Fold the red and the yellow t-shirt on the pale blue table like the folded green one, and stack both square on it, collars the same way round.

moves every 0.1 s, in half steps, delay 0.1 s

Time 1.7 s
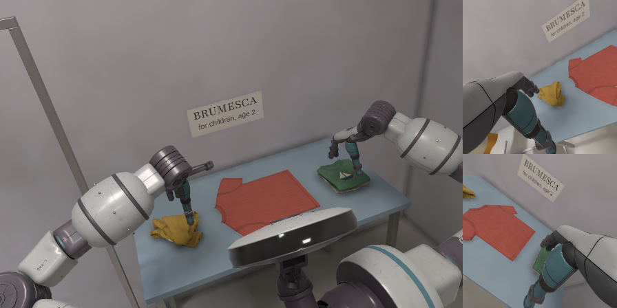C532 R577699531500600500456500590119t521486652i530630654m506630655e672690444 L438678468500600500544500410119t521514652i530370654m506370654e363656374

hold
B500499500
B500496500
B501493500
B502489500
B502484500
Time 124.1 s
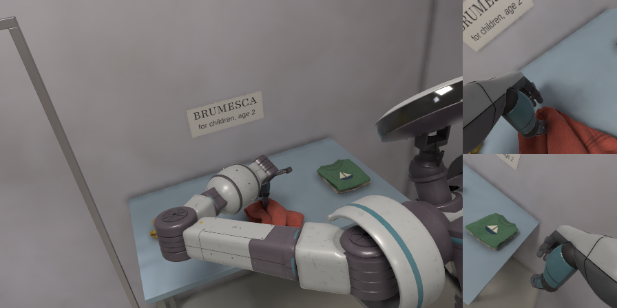C532 R653706571500600501454500589046t521525653i530591655m506591654e754639475 L498742550500600500535500406046t522475653i530409655m506408654e442669430

R436508475500488500500 L496466498e496482493
R430508474500486500500 L495466496e495482492
R425508472498486501500 L494466494
R426510474498486501500 L492468491
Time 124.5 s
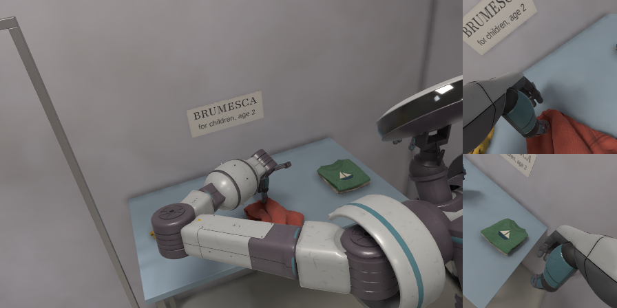C532 R639708566500600500446500584046t521525653i530591655m506591654e751648482 L497735549500600500534500406046t522475653i530409655m506408654e441665428

R426510474500484500500 L489468490500504500500
R425508477500482500500 L484470486500510500500
R424508478500480500500 L474472479500516500500
R424510478500480500500 L463474472500518500500
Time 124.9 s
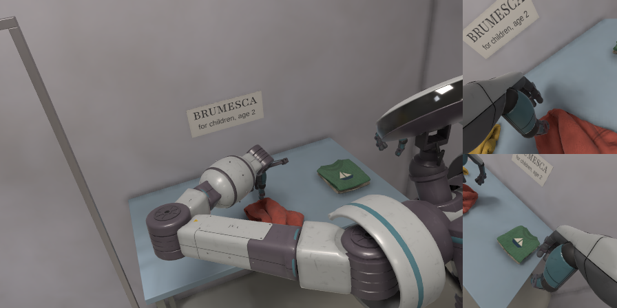C532 R624710561500600500436500577046t521525653i530591655m506591654e745661491 L494729546499600500529500404046t522475653i530409655m506408654e439662423

R425510480500480500500 L453474464500518500500e475480435
R423510481500480500500 L445474459500518500500e475478428
R424512482500480500500 L440476455499520498500e476482423
R424512482500480500500 L441480453499520498500e480484425
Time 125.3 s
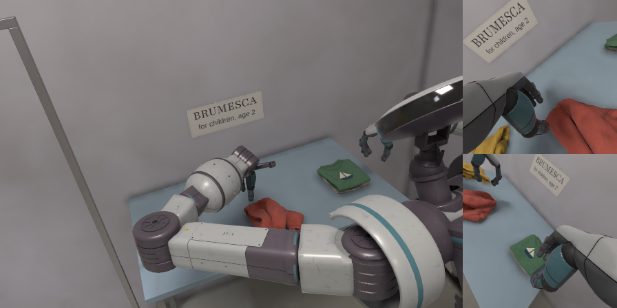C532 R608712557500600501426499567046t521525653i530591655m506591654e736674501 L483723538499600500515500401046t522475653i530409655m506408654e434658409

R424512482497480499500e442550547 L442486451499520498500e480486425
R423510481498480501500 L445488452500520500500
R426512481500480500500 L449496454499522498500
R427514478500480500500 L453500454499526498500
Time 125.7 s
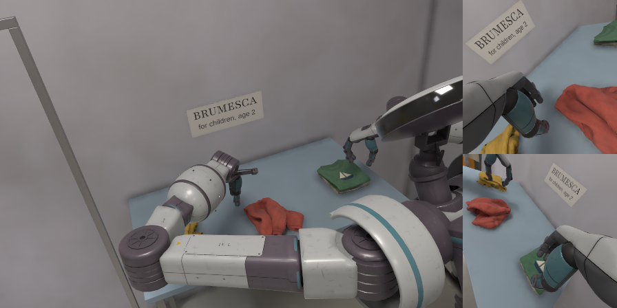C532 R593714553500600500417500555046t521525653i530591655m506591654e724685510 L472721528499600500501500400046t522475653i530409655m506408654e431656395

R425514480500480500500 L458500453499530498500
R425512480500482500500 L460500450500530500500
R427514478500482500500 L461500447500530500500
R429512479500482500500 L464500447499530498500
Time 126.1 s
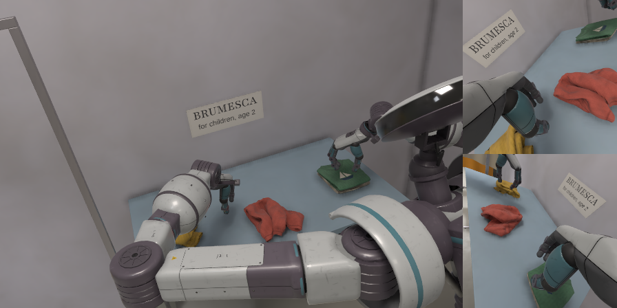C532 R578717549500600500410500544046t521525653i530591655m506591654e710693517 L464721518499600500480500402046t522475653i530409655m506408654e430656382

R433510481500482500500 L467498450499530498500e500494455
R441510483500484500500e449518524 L473500455499526498500
R456510488500488500500 L482500464500518500500
R473504491501494502500 L489500476498512501500
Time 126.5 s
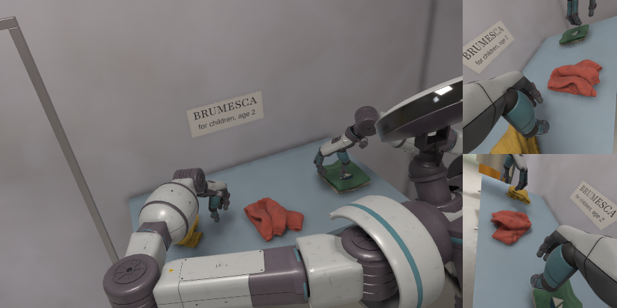C532 R566718545501600500406501533046t521525653i530591655m506591654e699697523 L458721509500600501463501407046t522475653i530409655m506408654e430656374

R487504494 L494502487497506499500
hold
hold
R500500500500498500500 L501498502500500500500
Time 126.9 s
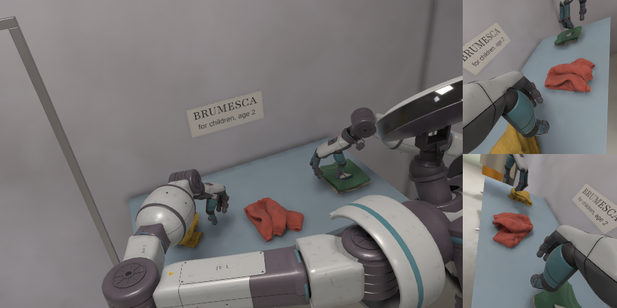C532 R564719544500600500406500533046t521525653i530591655m506591654e698698523 L458721507500600500460500408046t522475653i530409655m506408654e430656373

R500500500 L500498500
hold
R500500500t500503500i500499500m500498500
R494500494500498500500m500499500
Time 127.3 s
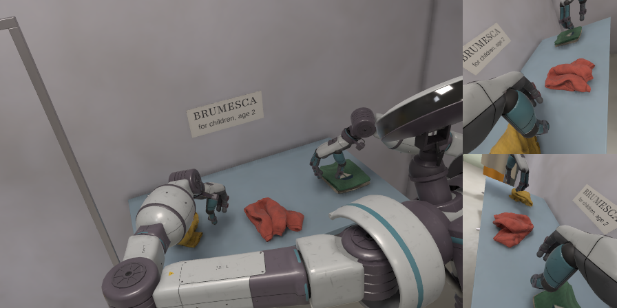C532 R564719544500600500405500532046t521525653i530591655m506591654e698698523 L458721507500600500460500408046t522475653i530409655m506408654e430656373

R484500486500494500500t501511498i500494499m500497499
R470502476500488500500t500501500i500498500m500498500
R458504468500484500500t500506499i500496499m500497499
R448506460500480500500t499496501i500501501m500500501
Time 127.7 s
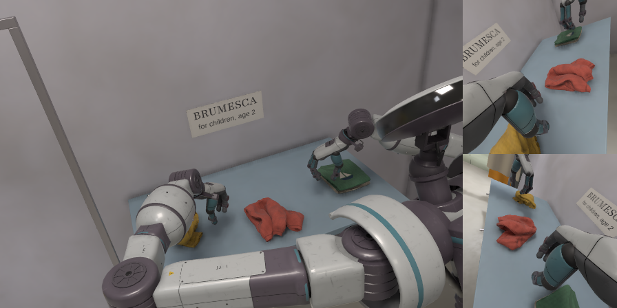C532 R559719540500600501403500525037t522531653i530588654m506588654e693700525 L458721507500600500460500408046t522475653i530409655m506408654e430656373

R443506456500478500500
R442508454500476500500
R444510453500476500500
R445512455498476501500
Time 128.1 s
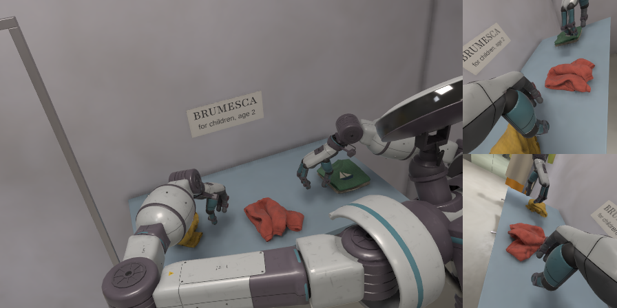C532 R548721531500600501400500509040t521528653i530588655m506589655e681704528 L458721507500600500460500408046t522475653i530409655m506408654e430656373

R446512457498476501500e445510511
R447516458500476500500
R447516458500476500500
R447518458500476500500
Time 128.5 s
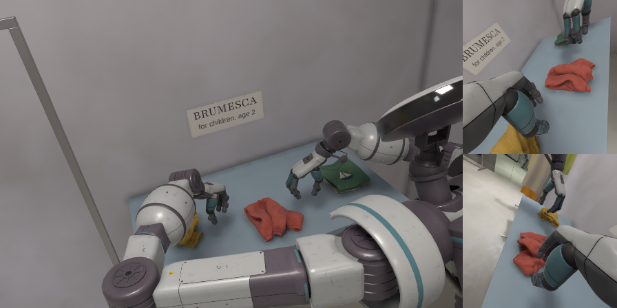C532 R537724522500600500400500492040t521528653i530588655m506589655e670706530 L458721507500600500460500408046t522475653i530409655m506408654e430656373

R446518461500478500500
R449522462500480500500
R451524460498482501500
R452530462498484501500
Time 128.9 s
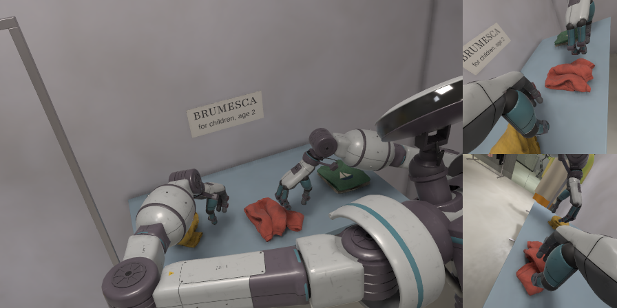C532 R526728514500600500403500477040t521528653i530588655m506589655e658709530 L458721507500600500460500408046t522475653i530409655m506408654e430656373

R453536464500486500500
R456538469500488500500
R463536472500488500500
R473528480
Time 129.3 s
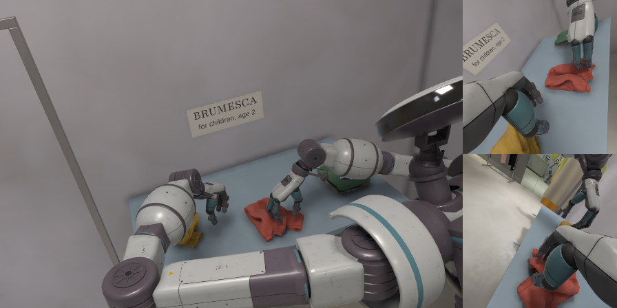C532 R517735507501600500405501468040t521528653i530588655m506589655e649714528 L457721507500600500460500408046t522475653i530409655m506408654e430656373

R482520488501494502500
R491510494
hold
hold
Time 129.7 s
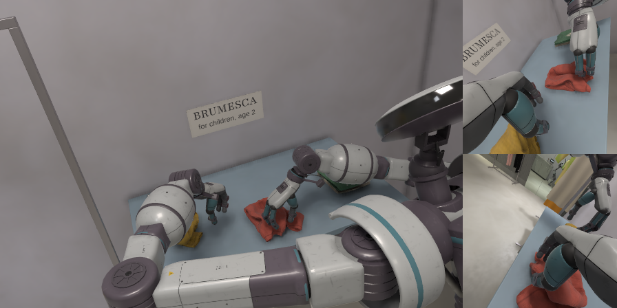C532 R515738505500600501406500465040t521528653i530588655m506589655e646715527 L458721507500600500460500408046t522475653i530409655m506408654e430656373

hold
R500504500
R500510500
R500518500
R498524501
R498530501
